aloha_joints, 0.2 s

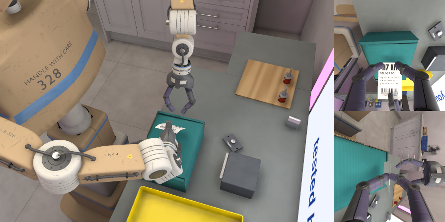R joints 79 5 -96 48 -56 49 38, 404 29 201, -36 74 -56, -5 59 81, 0, tips 0 -6 144, 0 6 145. L joints 95 32 -108 103 -54 4 -13, 393 138 173, 3 -35 -94, 100 10 0, 24, tips 0 20 146, 0 -20 146. Torso joints 613. Base. Camera 666 -408 985, -30 52 -80, 91 42 -7
[1.653, 0.557, -1.890, 1.804, -0.937, 0.078, -0.224, 0.19, 0.000, 0.020, 0.146, 0.000, -0.020, 0.146, 1.380, 0.092, -1.671, 0.833, -0.980, 0.850, 0.660, 0.00, 0.000, -0.006, 0.144, 0.000, 0.006, 0.145, 0.613, 0.000, 0.000, 0.000]

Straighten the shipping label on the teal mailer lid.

[1.635, 0.531, -1.892, 1.782, -0.928, 0.067, -0.223, 0.19, 0.000, 0.021, 0.146, 0.000, -0.021, 0.147, 1.377, 0.032, -1.773, 0.715, -0.937, 0.960, 0.626, 0.00, 0.000, 0.001, 0.140, 0.000, -0.004, 0.140, 0.613, 0.000, 0.000, 0.000]
